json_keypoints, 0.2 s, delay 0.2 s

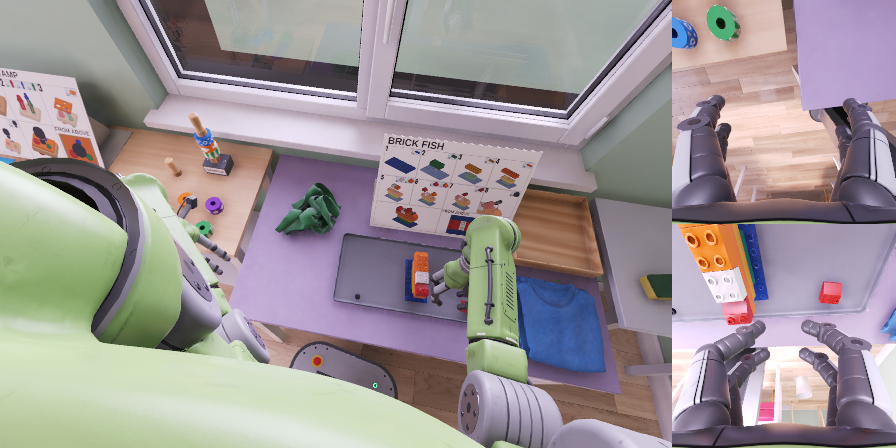R 375 -177 122, -22 -4 -98, 17 -99 0, 39, tips 19 -28 147, 18 27 147, -18 26 146, -18 -26 146. L 233 445 197, 0 0 -100, 0 -100 0, 126, tips 18 74 147, 18 -74 147, -18 -74 147, -18 74 147. Base. Camera 90 24 894, 43 16 -89, 35 -94 0
{"right": {"points": [400.7, -172.8, 238.7, 370.0, -148.3, 121.6, 379.8, -206.5, 121.7], "thumb": [18.9, -27.6, 146.6], "index": [18.4, 27.4, 146.9], "middle": [-18.4, 25.7, 146.4], "ring": [-18.4, -25.7, 146.4]}, "left": {"points": [233.4, 445.4, 316.7, 233.3, 372.2, 196.8, 233.3, 518.3, 196.6], "thumb": [18.5, 74.0, 146.6], "index": [18.4, -74.1, 146.5], "middle": [-18.4, -74.1, 146.5], "ring": [-18.4, 74.1, 146.5]}, "base": [0.0, 0.0, 0.000]}

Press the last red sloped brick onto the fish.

{"right": {"points": [423.1, -248.3, 192.5, 385.0, -222.1, 78.0, 389.5, -280.7, 78.2], "thumb": [18.9, -28.1, 146.8], "index": [18.4, 27.7, 146.3], "middle": [-18.4, 27.1, 146.6], "ring": [-18.4, -25.8, 146.9]}, "left": {"points": [234.4, 444.7, 316.6, 234.3, 371.7, 196.6, 234.3, 517.8, 196.6]}, "base": [0.0, -0.2, 0.000]}
